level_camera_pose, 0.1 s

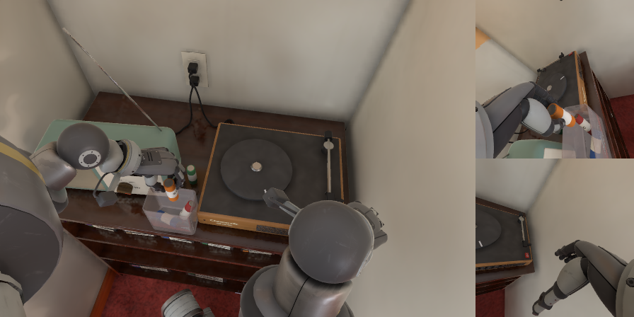R 161 449 163, 0 100 0, 81 0 59, 81, tips 13 -10 103, 18 89 104, 3 90 105, -11 90 102, -24 88 86. L -131 556 308, 3 100 1, -93 4 -36, 14, tips 13 -26 104, 17 -54 105, 3 -51 105, -11 -46 102, -23 -48 92. Camera 741, 2 83 56, 100 -2 0
R540612291500600500581500559081t500500500i500500500m500500500r500500500l500500500 L467639327503600501407504464014t500500500i500500500m500500500r500500500l500500500

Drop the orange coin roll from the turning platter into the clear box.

L467639327503600501407504464000t502484495i499512496m500505498
